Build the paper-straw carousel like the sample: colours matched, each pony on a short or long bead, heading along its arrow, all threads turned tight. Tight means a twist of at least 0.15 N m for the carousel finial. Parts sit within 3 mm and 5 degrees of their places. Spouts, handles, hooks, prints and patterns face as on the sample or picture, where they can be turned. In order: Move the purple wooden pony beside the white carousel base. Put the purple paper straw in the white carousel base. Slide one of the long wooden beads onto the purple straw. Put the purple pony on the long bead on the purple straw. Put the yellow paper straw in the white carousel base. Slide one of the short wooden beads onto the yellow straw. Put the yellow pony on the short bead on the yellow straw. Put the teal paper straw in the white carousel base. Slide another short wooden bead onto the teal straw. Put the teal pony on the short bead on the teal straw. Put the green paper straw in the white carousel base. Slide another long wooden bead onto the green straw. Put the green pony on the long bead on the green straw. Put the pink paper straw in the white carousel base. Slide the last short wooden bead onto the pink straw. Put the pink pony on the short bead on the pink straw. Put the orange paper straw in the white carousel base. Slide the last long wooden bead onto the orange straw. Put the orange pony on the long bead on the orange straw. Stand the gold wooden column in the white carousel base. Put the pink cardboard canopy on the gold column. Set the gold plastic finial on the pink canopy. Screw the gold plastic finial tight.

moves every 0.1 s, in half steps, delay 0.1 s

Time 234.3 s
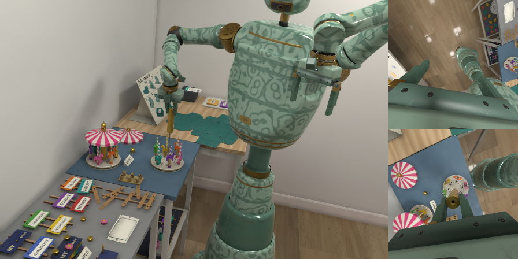C525 R492671654510596525593500464027e488592708 L593592504500600499435500576110e658518530

R500578500
R500578500
R500580500
R500580500
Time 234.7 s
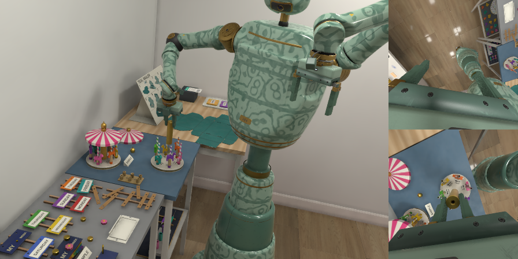C525 R492688654510596524593500464027e487600704 L593592504500600499435500576110e658518530

R501576499
R500568497
R499552499
R499536499
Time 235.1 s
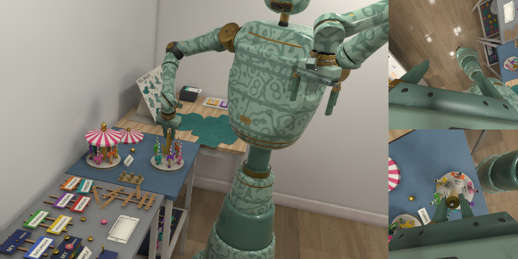C525 R492704654510596525593499464027e488609699 L593592504500600499435500576110e658518530

R500520497
R499510499
hold
hold
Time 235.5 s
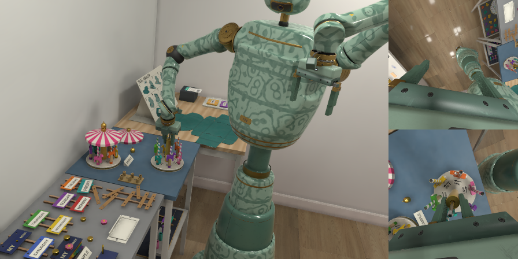C525 R492710654510596524593499464027e489612698 L593592504500600499435500576110e658518530

hold
R499500499500502500510
R499500499500502500509
R500498500
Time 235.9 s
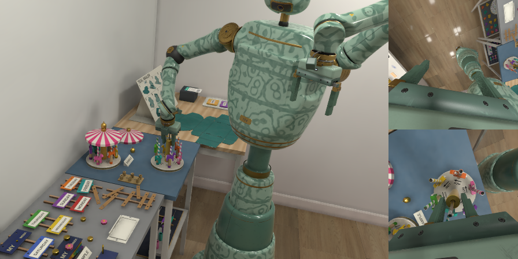C525 R492710654510596524593499463037e489612697 L593592504500600499435500576110e658518530

hold
R501492501
R501484501
R500466500
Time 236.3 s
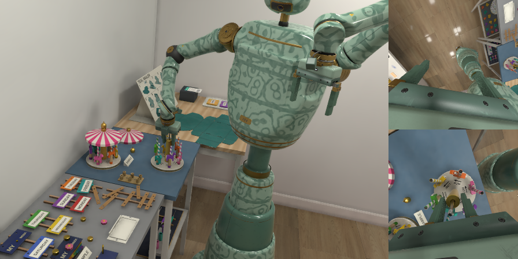C525 R492709654510596524593499464036e489612698 L593592504500600499435500576110e658518530

R499444501
R500428500
R501422501
R500432503
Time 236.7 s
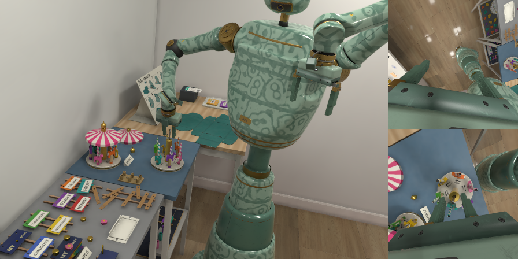C525 R491697654510597524593500464036e488606701 L593592504500600499435500576110e658518530

R498448504500498500500
R490466512
R475482526500496500500
R461496540500492500500
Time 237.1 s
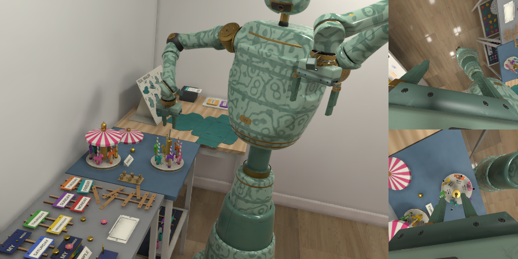C525 R490687656509597524594500465036e488599705 L593592504500600499435500576110e658518530

R448508555499490501500
R439520563497490500500
R437536565497488500500
R440550562499488501500
